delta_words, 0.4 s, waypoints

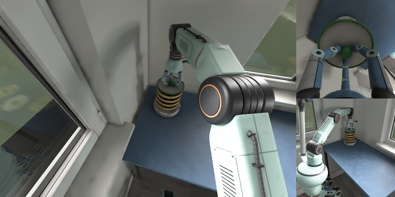R 128 432 508, 0 100 0, -13 0 -99, 31, tips 0 -23 147, 21 12 147, -21 12 147. Base. Camera 1437, 0 75 66, 100 0 0

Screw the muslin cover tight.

R left 1 down 1 cw 40 close 19t500521490i474485484m524486486 B500500500
